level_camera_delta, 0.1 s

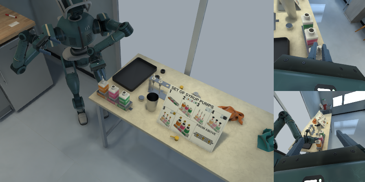R -528 976 1270, 93 23 -30, -32 3 -95, 110. L -233 1237 1259, 39 62 -68, -87 0 -49, 17. Base. Camera 1420, 1 74 68, 100 -1 0

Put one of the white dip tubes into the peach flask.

R500500500 L501479500500499500508 B500500500
